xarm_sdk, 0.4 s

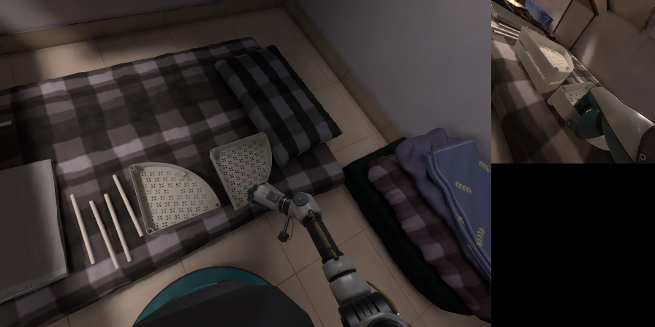R 456 -248 198, 23 20 -95, 72 62 31, 0, tips 16 40 123, 20 53 126, 4 50 124, -13 48 121, -27 49 109. Base. Head -20 38. Camera 305 -32 1012, 33 -26 -91, -29 -94 17
arm.set_servo_cartesian([456.0, -248.2, 198.0, 162.1, -0.2, 130.6])
arm.set_gripper_position(0)
arm.move_thumb(16.5, 40.3, 123.4)
arm.move_index(20.1, 53.5, 125.6)
arm.move_middle(4.0, 50.1, 123.5)
arm.move_ring(-12.6, 47.9, 120.8)
arm.move_little(-26.9, 49.1, 109.2)
base.move(0.0, 0.0, 0.0)
head.move(-19.7, 38.1)

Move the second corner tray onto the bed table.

arm.set_servo_cartesian([495.3, -242.3, 235.4, 158.6, 1.2, 132.8])
arm.move_thumb(16.7, 70.3, 107.5)
arm.move_index(19.4, 30.6, 114.5)
arm.move_middle(4.3, 44.9, 120.4)
arm.move_ring(-12.2, 45.9, 119.8)
arm.move_little(-25.4, 47.2, 107.9)
base.move(-0.1, 0.0, 0.0)
